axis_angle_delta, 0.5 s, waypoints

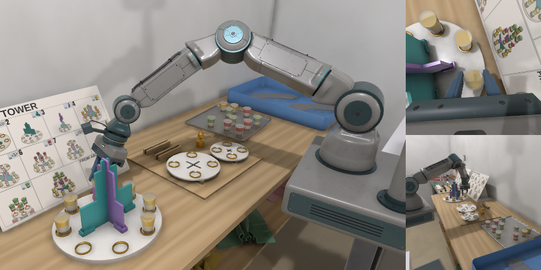R 664 351 71, 18 41 -90, 92 -38 1, 37. Camera 29 962 630, 41 -81 -43, -88 -47 6

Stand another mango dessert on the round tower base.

position: 0.0 0.1 -1.5; rotation: 0.21 -0.36 -0.91 0.1; gripper: 3.1
